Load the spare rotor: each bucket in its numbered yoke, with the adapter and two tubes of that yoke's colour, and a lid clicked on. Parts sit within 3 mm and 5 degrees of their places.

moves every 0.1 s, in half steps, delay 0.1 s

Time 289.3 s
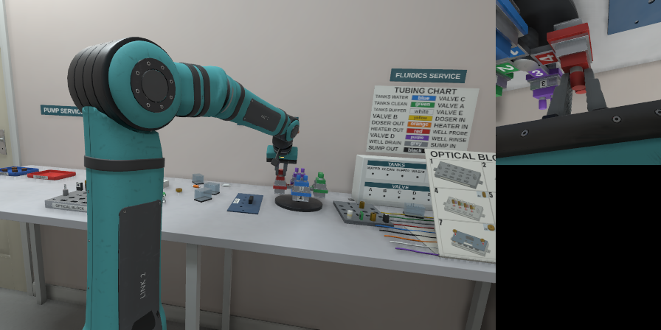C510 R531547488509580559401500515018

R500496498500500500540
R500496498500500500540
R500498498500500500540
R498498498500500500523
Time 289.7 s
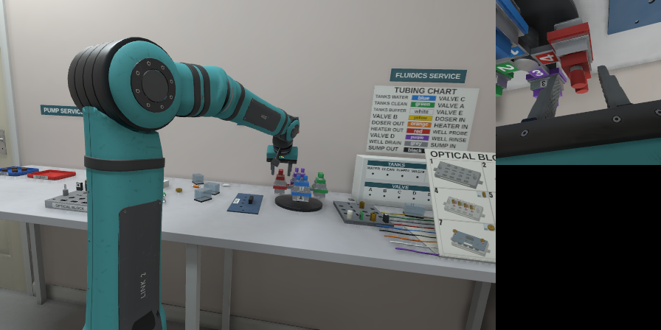C510 R531547488509581558401500515058

hold
hold
R500482498
R500456498
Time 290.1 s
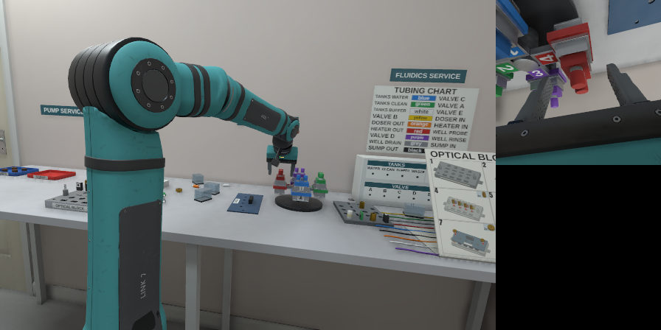C510 R531547488509581558401500515075

R490432504498494500500
R473420510496486501500
R444432529492472501500
R407460553488456500500
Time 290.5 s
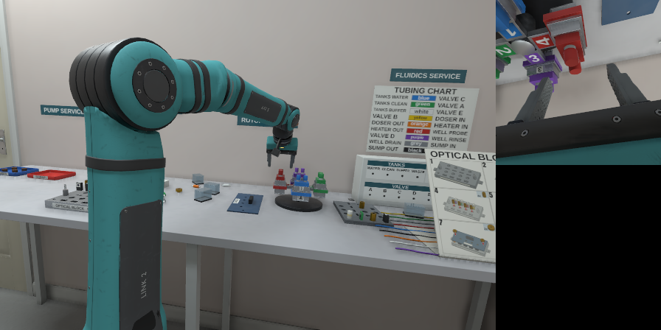C510 R530539489508581558401500513075

R376492572484438499500
R355514584479420497500
R347526585477408494500
R345530585474400492500
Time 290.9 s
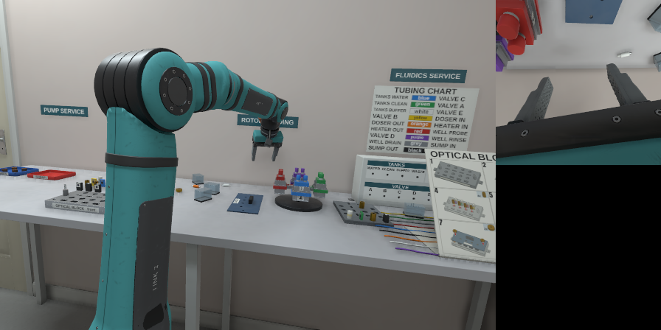C510 R510536501490587548403501477075

R349530583474396488500
R355530580475392484500
R361530579479392481500
R365530578482392478500
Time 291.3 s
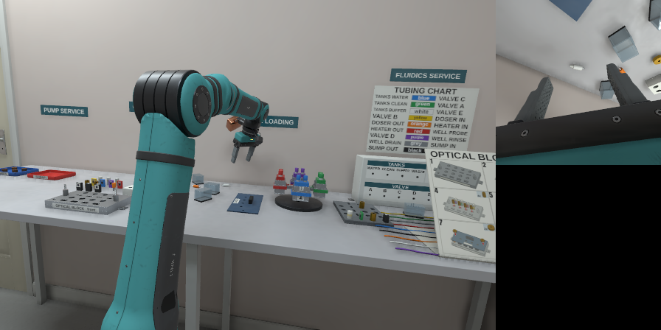C510 R487541514476594524432501427075

R365528580486392476500
R363528582490392473500
R362528587496396472500
R361530591500400474500
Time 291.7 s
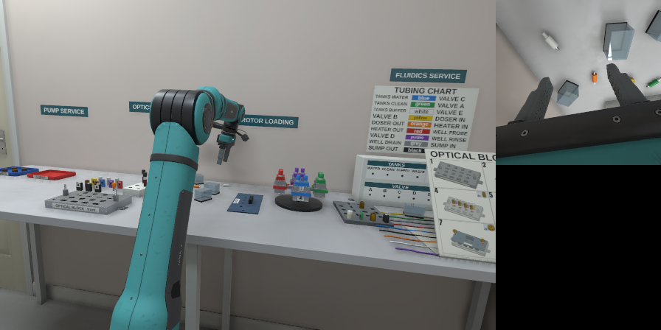C510 R465546528482598503486501401075

R363534591502408475500
R368542590505418479500
R390550574505436483500
R423556551504454489500
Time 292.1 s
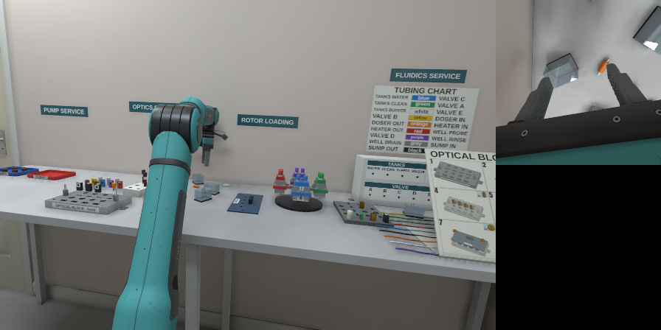C510 R443552543496600498537500407075

R458548527503472493500
R481532511
R494512503502494500500
hold
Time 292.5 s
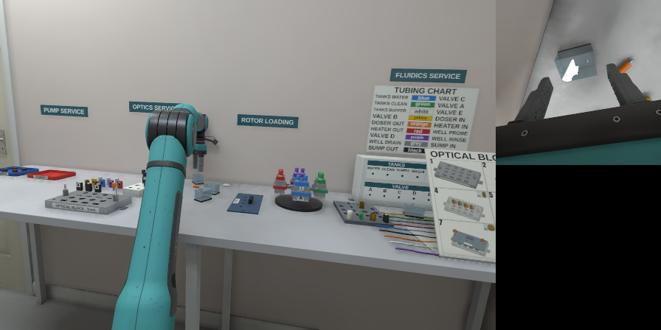C510 R436559548500600499551499414075

hold
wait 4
R502498498
hold
hold
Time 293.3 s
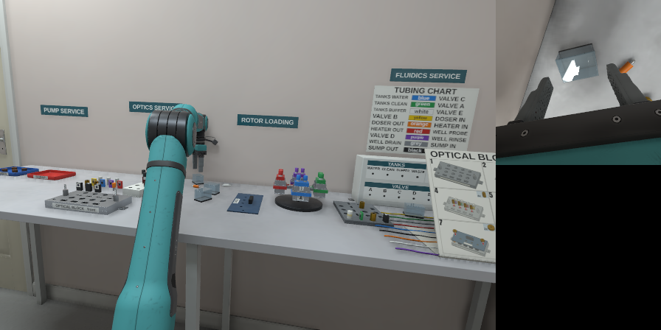C510 R436560548500600500552500415075

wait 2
R502506500
R502518500
R502536500
R500550500
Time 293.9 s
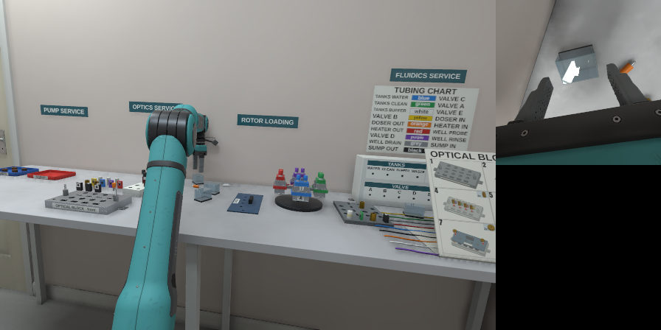C510 R436561548500600500552500415075

R500548498
R500538498
hold
R500508498
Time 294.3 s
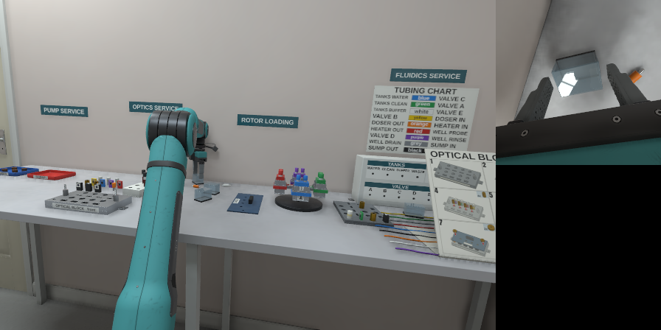C510 R436569549500600500552500415075

hold
hold
hold
hold
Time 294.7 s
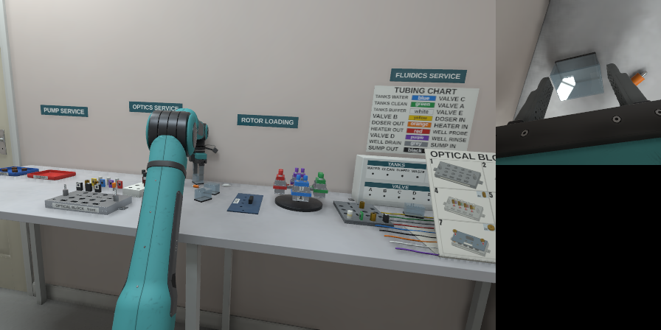C510 R436570549500600500552500415075

R500496498500500500460
R500496498500500500460
R500496498500500500460
R500498498500500500490
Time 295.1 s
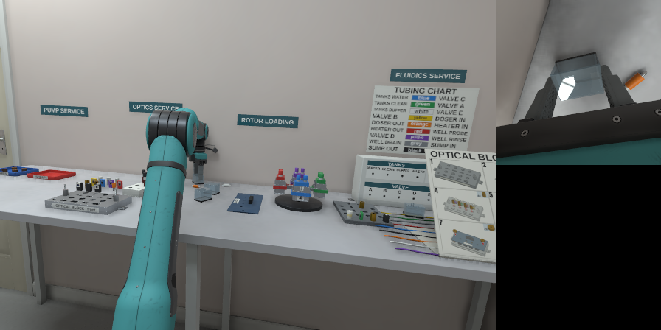C510 R436570549500600500552500415057

R500484498500500500490
R500460498500500500490
R505426495
R515390490500504500500
R537374480500508500500
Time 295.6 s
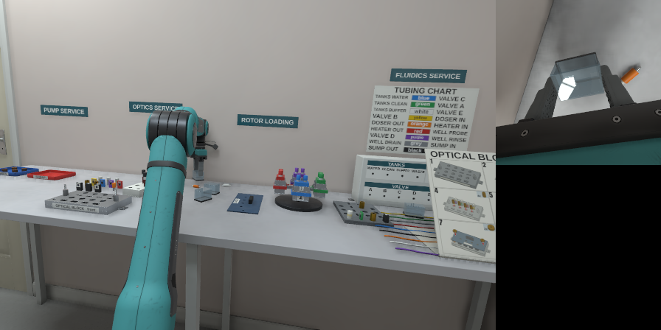C510 R436564548500600500552500415057

R567370465500512500500
R597388450500516500500
R622408438500518500500
R635430430500520498500
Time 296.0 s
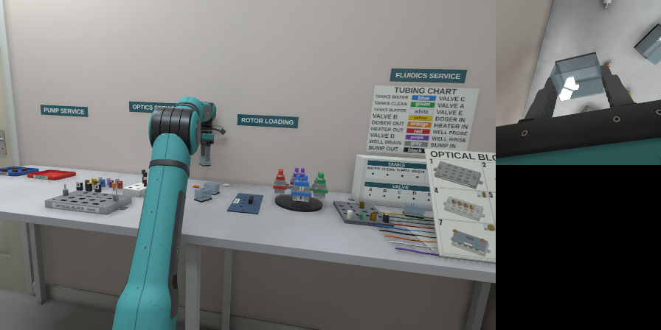C510 R445546544499600500547500412057

R642442427500520498500
R644452426500522498500
R646456426500524500500
R646462426500524500500
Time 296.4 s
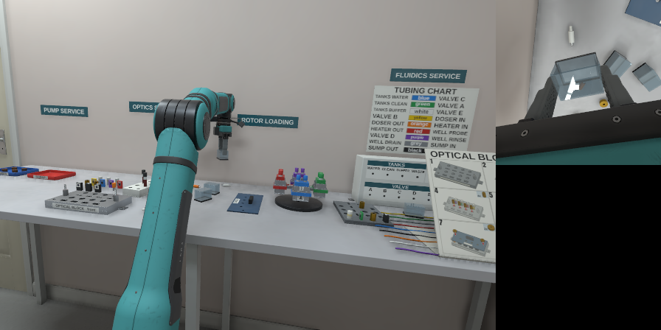C510 R470535532499600500535500406057

R646464424500524498500
R646470424500524498500
R648472422500526498500
R648478422500526498500
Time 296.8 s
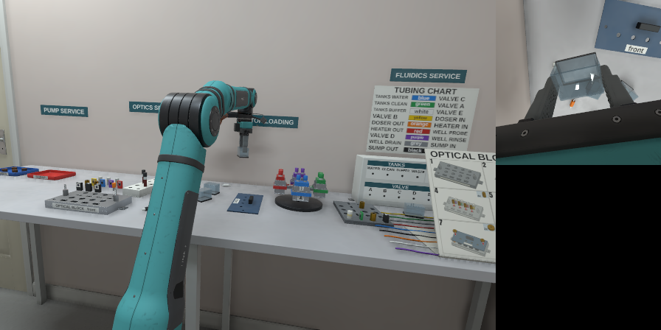C510 R494530520499600500522500402057

R650482422500526498500
R648484424500524498500
R650488424500524498500
R650492424500524500500
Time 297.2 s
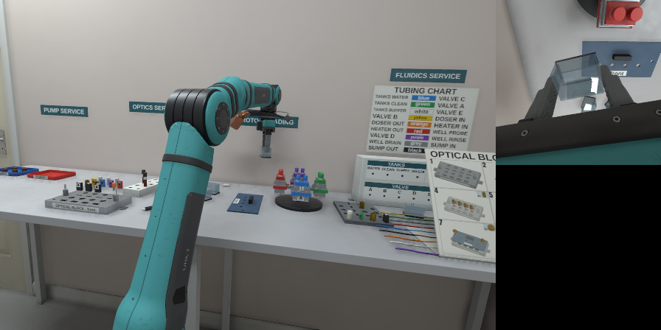C510 R516527509499600500510500400057

R650496422500524500500
R648500422500522498500
R648504424500520498500
R644510426500518498500
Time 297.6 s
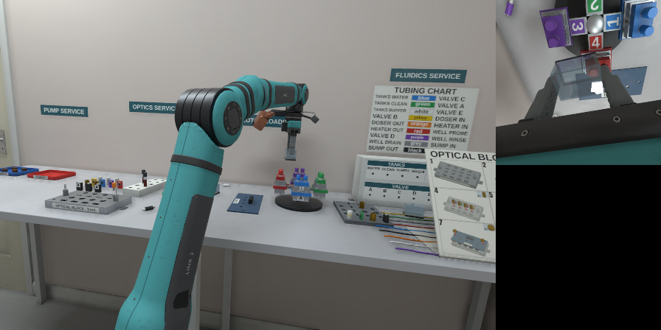C510 R544527496499600500495500400057

R639518429500516498500
R618528439500512498500
R584536454498508498500
R550534472
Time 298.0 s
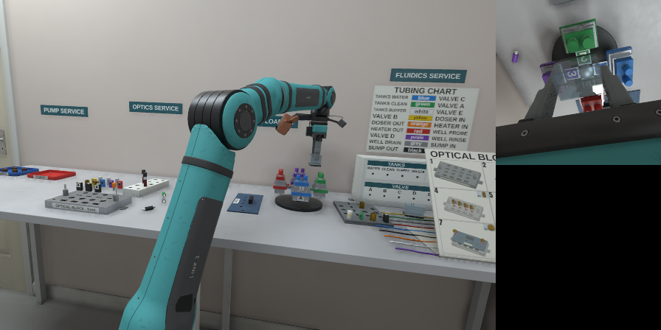C510 R565531485499600500486500401057

R522522486
hold
hold
hold
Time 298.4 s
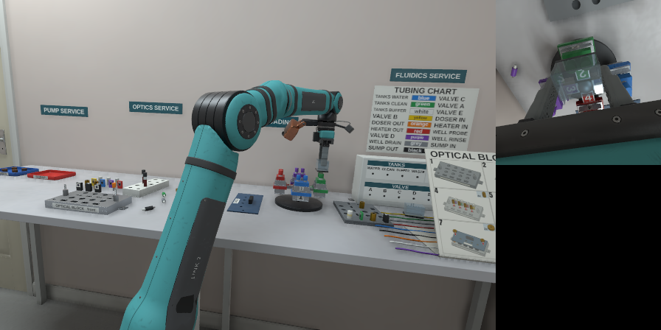C510 R570535483500600499485499401057

hold
hold
hold
hold
R496496499
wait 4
R499524496500502500500
R499550496
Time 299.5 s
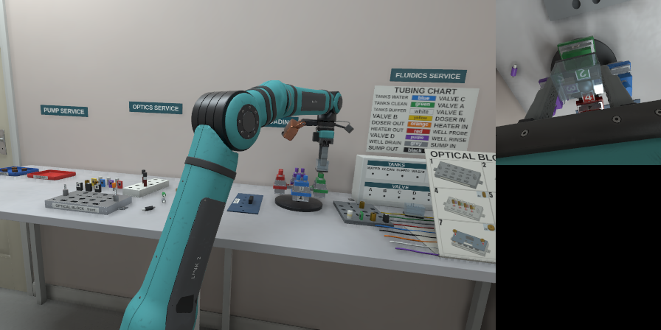C510 R570535483500600499485499401057

R499558496
R497548496
R498530498
R498520498
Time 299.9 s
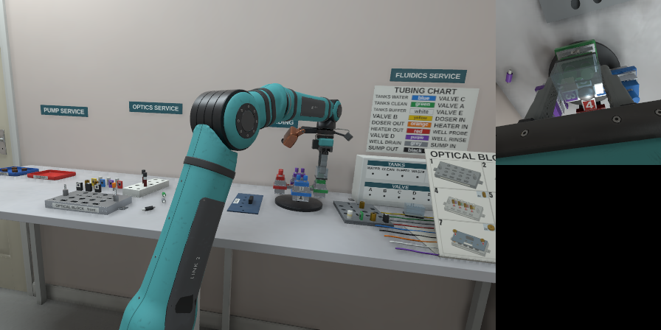C510 R570543483500600499484499401057

R498512498
hold
hold
hold
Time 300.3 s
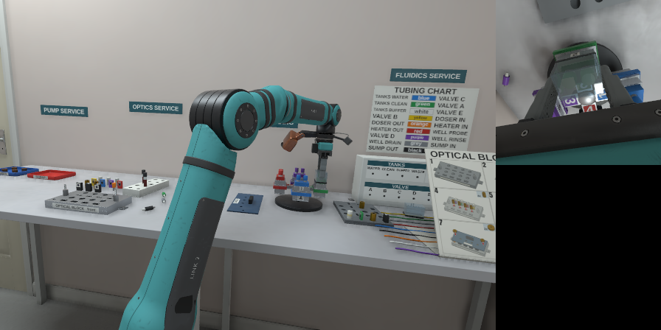C510 R570546483500600499484499401057

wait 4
R500510498
R500520498
R500530498
R500540498
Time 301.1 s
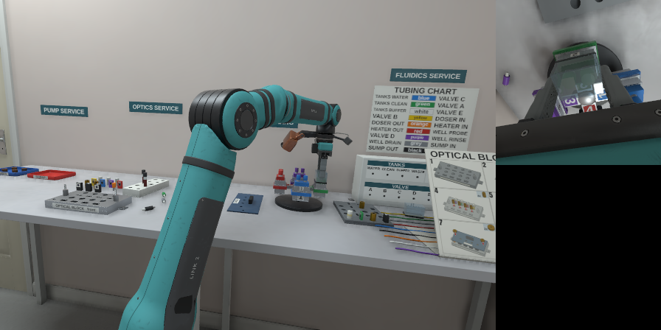C510 R570546483500600500484500401057

R498540498
R498538498
R498524498
R500508498
R500494498
R500480498
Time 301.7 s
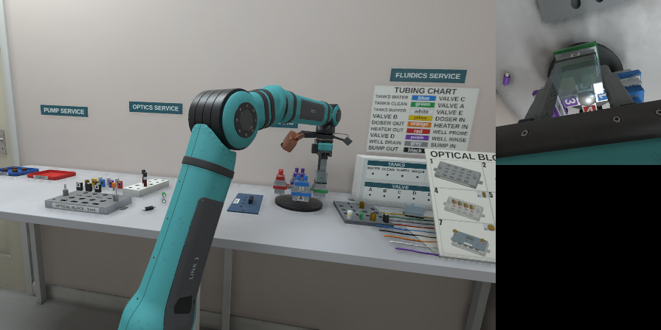C510 R570546483500600500484500401057

R498478498
hold
R495484495
hold
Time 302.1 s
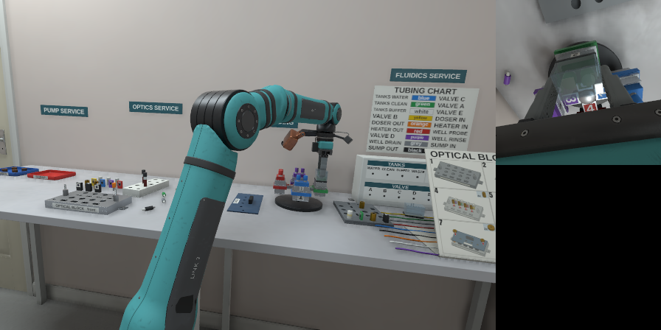C510 R570544483499600499484499401057

hold
hold
R498506498
R498514498
R498514498
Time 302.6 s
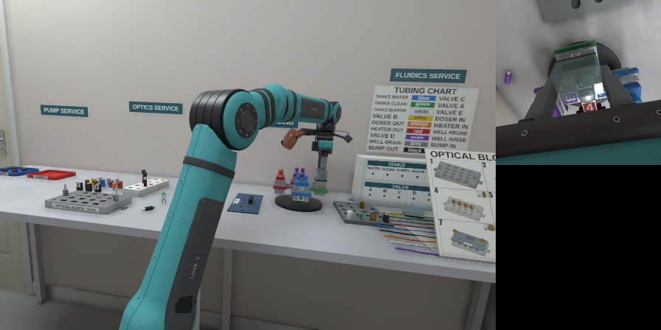C510 R570544483500600500484500401057

hold
hold
R497498496500500500514
hold
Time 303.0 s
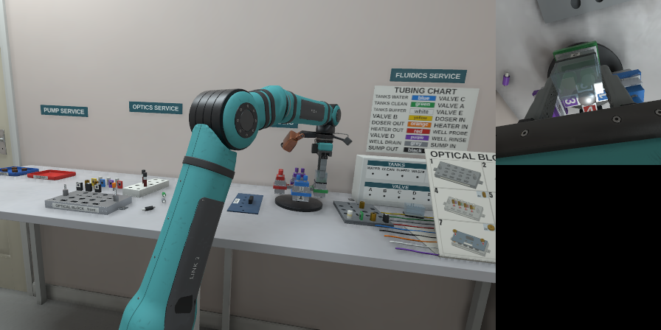C510 R570546483500600500484500401057

hold
hold
R500494498
R500472498
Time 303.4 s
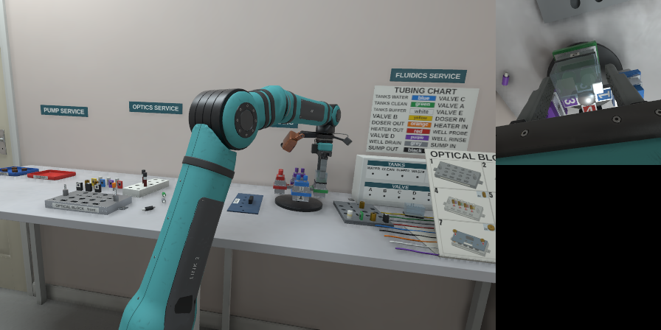C510 R570546483500600499484499401071

R496446499
R476424502500502500500
R451418508
R408430519500506500500
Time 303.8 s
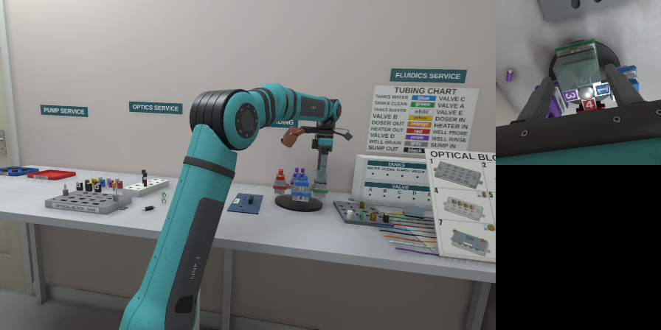C510 R569540483500600499484499401071

R373448526500506500500
R347470530500510500500
R335484532500510500500
R331496533502512500500
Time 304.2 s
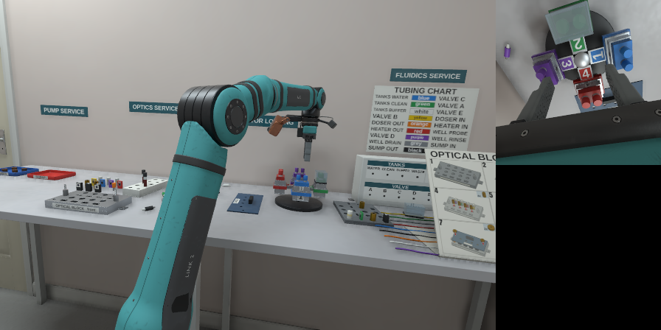C510 R552531487500600499481499402071

R329506533502512502500
R329514533502512502500
R331522535502512502500
R333530535500512502500
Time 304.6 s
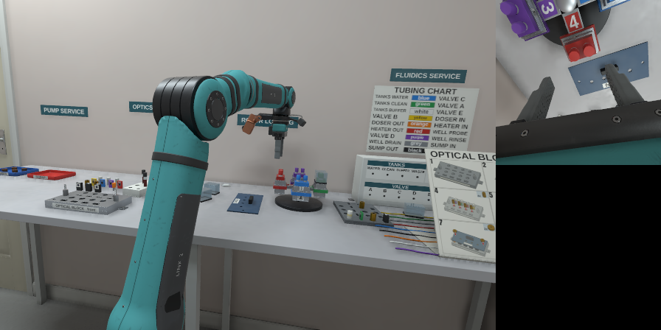C510 R525531493500600500474500403071

R333536535500514502500
R335542534500512500500
R335550534502512500500
R339556532502512500500
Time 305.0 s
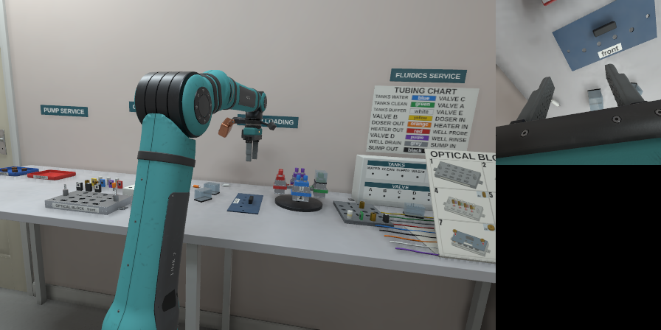C510 R498537498500600499467499406071

R343562531502512502500
R353572529500510502500
R369578527500508502500
R404580519
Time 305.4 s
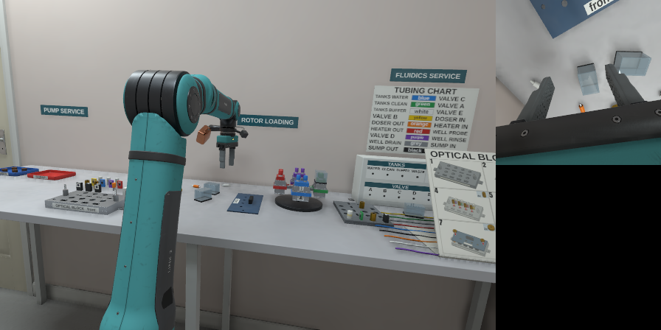C510 R476545503501600500462500408071

R439570512502504502500
R470548505
hold
hold
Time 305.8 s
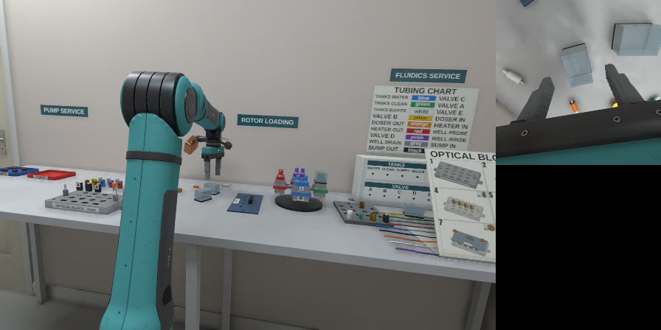C510 R460558507501600500459500409071

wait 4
R500498498
R502500498
hold
hold
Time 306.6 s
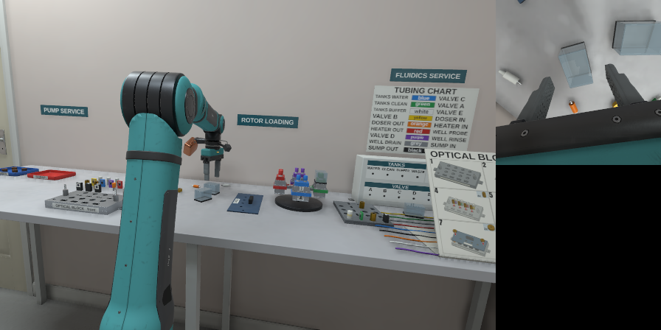C510 R460560507500600500459500409071

hold
hold
R498506500500496500487
R496518503500492500500
R496536503
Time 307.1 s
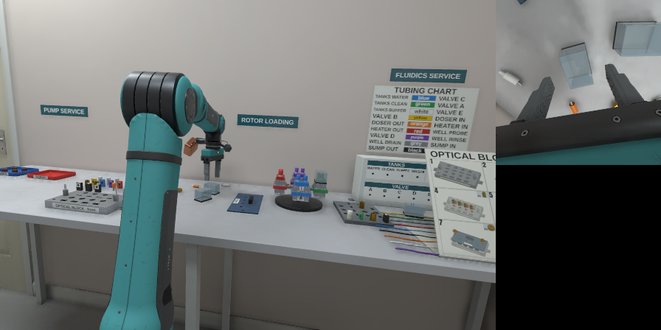C510 R460560507500600500459500409071

R496548501
R498546498
R500538498
hold
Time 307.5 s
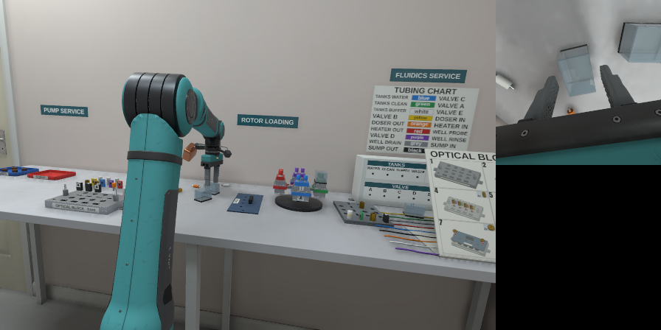C510 R459567507500600500462500408058

R500508498
hold
hold
hold
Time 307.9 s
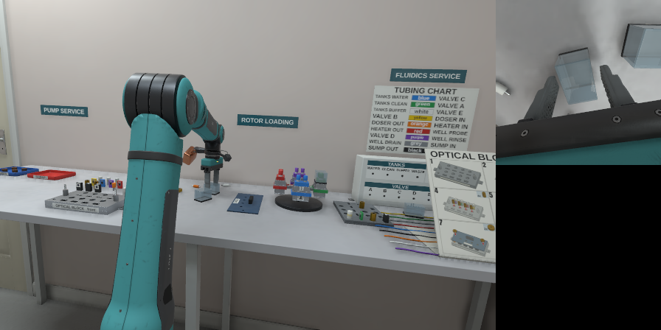C510 R459570507500600500462500408058

R500498498500500500460
R500498498500500500460
R500498498500500500460
R500498498500500500490
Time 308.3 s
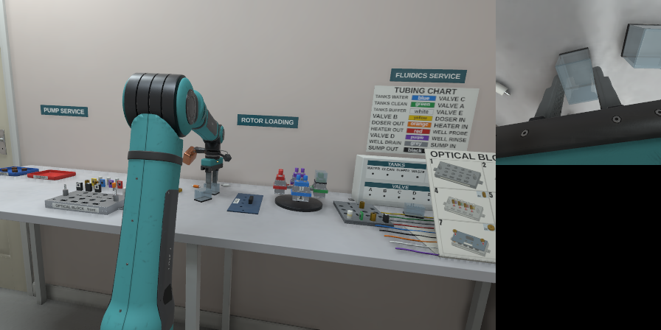C510 R459570507500600500462500408039

R500494498500500500490
R500472498500500500490
R500442498
R510402498500498500500
R524374498500496500500
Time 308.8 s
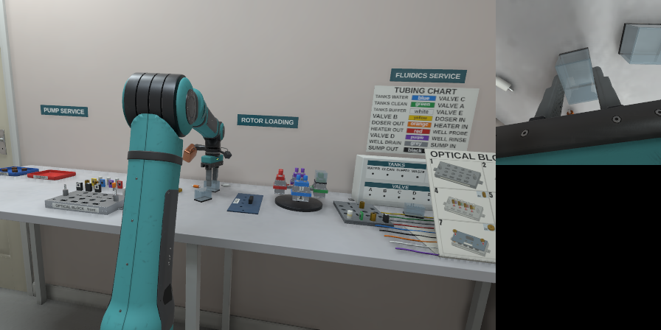C510 R459566507500600500462500408039

R554362497500494500500
R584366495500492500500
R614382494500492500500
R635400495500490498500
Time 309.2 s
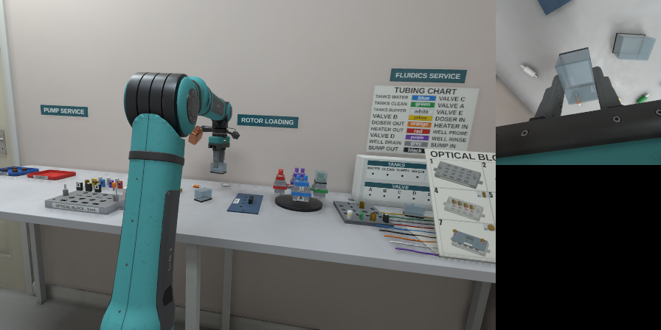C510 R468544507499600500465500406039

R651418494500488498500
R659432493500488498500
R663444492500488498500
R667456492500488498500
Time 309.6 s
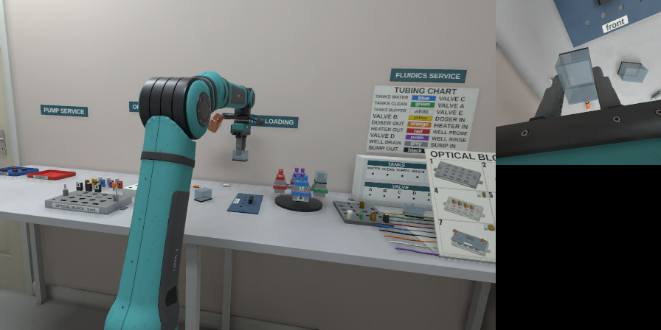C510 R489532507499600500471500404039

R669468493500488498500
R671480493500488498500
R671492493500488498500
R669504493500490498500
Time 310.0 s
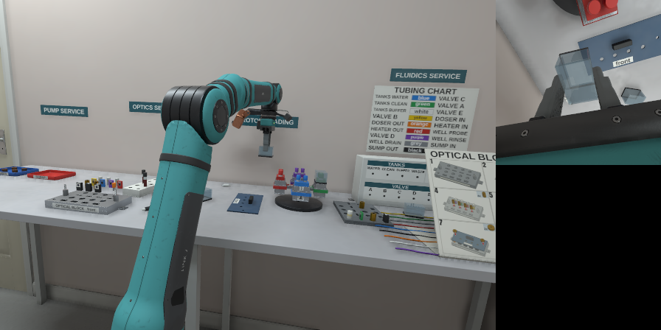C510 R520526506499600500478500402039

R663516492500490498500
R651528494
R616540494500494498500
R578544496
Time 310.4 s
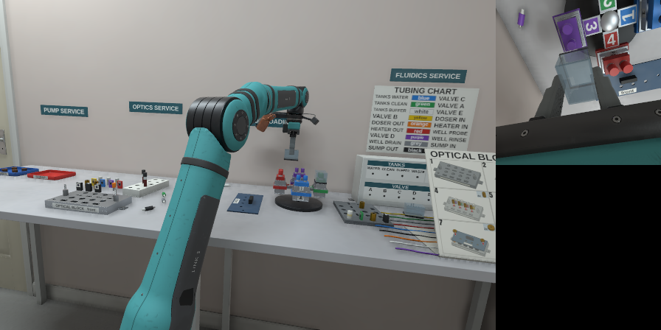C510 R546529505499600500483500401039

R538534496
R515516496
hold
hold
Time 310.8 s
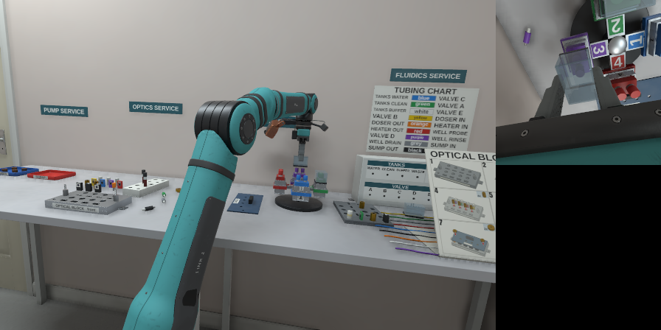C510 R554535505500600500484500401039

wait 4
R496496499
hold
hold
hold
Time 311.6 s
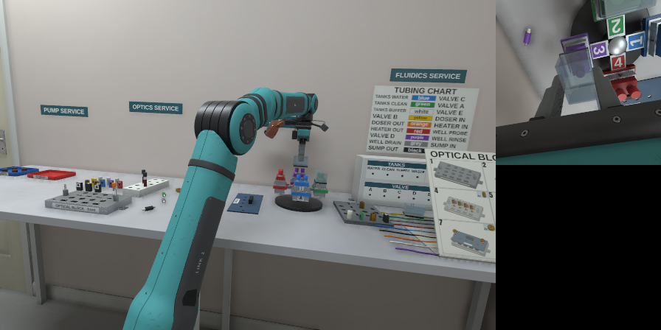C510 R554535505500600500484500401039

hold
R497524496
R497548496
R497558496
R498546498
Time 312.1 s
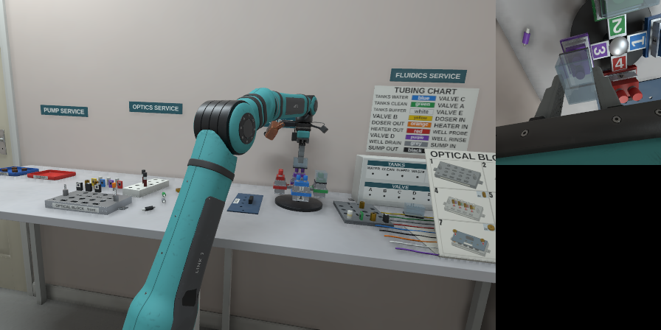C510 R553538505500600500484500401039

R498530498
R498520498
hold
hold
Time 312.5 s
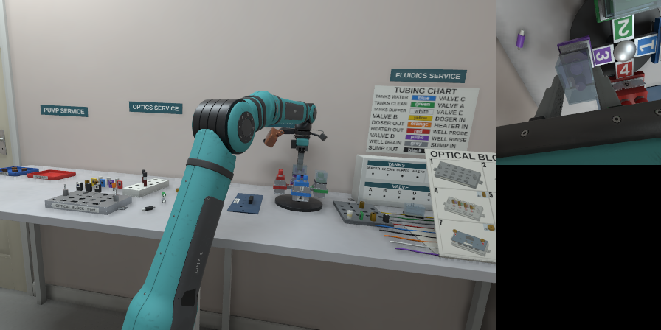C510 R553544505500600500484500401039

R500498498
R500498498
hold
hold
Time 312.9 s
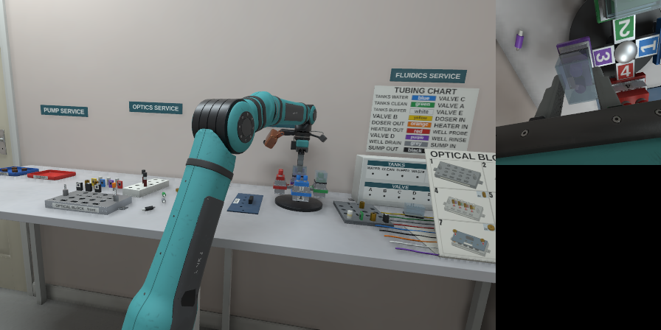C510 R553546505500600500484500401039

hold
hold
hold
hold
